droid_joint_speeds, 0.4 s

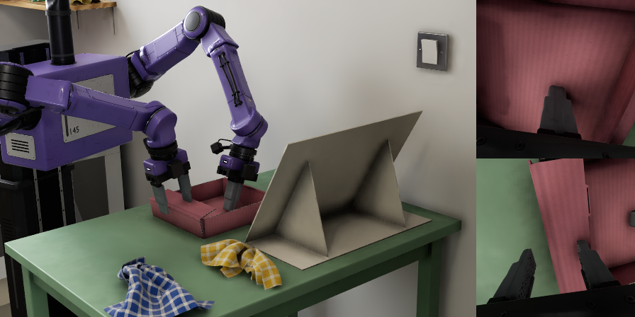R joints 119 35 57 110 -52 -68 101, 465 -79 66, 6 18 -98, 29 94 19, 58. L joints 128 7 23 92 9 -49 6, 511 79 15, -10 -32 -94, 30 89 -34, 0. Torso joints 663. Base. Camera 1570 -1429 685, -54 79 -28, 83 56 -3

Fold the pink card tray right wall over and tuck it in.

[-0.12, 0.03, 0.07, -0.01, -0.14, 0.18, -0.03, 0.54, 0.00, 0.00, 0.00, 0.00, 0.00, 0.00, 0.00, 1.00, 0.000, 0.000, 0.000, 0.000]
